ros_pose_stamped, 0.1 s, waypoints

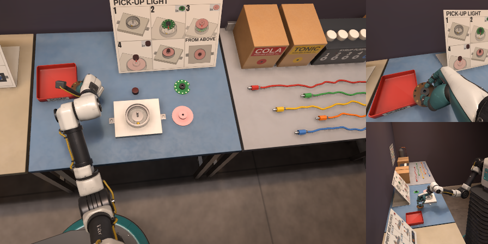R 653 -192 84, 39 43 -81, 74 -67 0, 10, tips 15 29 124, 15 64 125, 7 44 63, -10 42 56, -22 41 51. Base. Camera 82 -280 1075, 31 -22 -92, -32 -94 12
pose: {position: {x: 0.6527, y: -0.1921, z: 0.0837}, orientation: {x: -0.870, y: -0.386, z: -0.280, w: 0.125}}
gripper: {position: 0.0095}
thumb: {thumb_x: 0.0154, thumb_y: 0.0294, thumb_z: 0.1237}
index: {index_x: 0.0154, index_y: 0.0636, index_z: 0.1252}
middle: {middle_x: 0.0068, middle_y: 0.0444, middle_z: 0.0633}
ring: {ring_x: -0.0105, ring_y: 0.0419, ring_z: 0.0562}
little: {little_x: -0.0219, little_y: 0.0411, little_z: 0.0511}
base: {forward: 0.0000, left: 0.0000, turn_left: 0.000}

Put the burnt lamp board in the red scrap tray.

pose: {position: {x: 0.6847, y: -0.1550, z: 0.0798}, orientation: {x: -0.845, y: -0.438, z: -0.272, w: 0.143}}
gripper: {position: 0.0000}
thumb: {thumb_x: 0.0164, thumb_y: 0.0397, thumb_z: 0.1209}
index: {index_x: 0.0168, index_y: 0.0536, index_z: 0.1222}
middle: {middle_x: 0.0068, middle_y: 0.0445, middle_z: 0.0633}
ring: {ring_x: -0.0107, ring_y: 0.0421, ring_z: 0.0561}
little: {little_x: -0.0211, little_y: 0.0403, little_z: 0.0516}
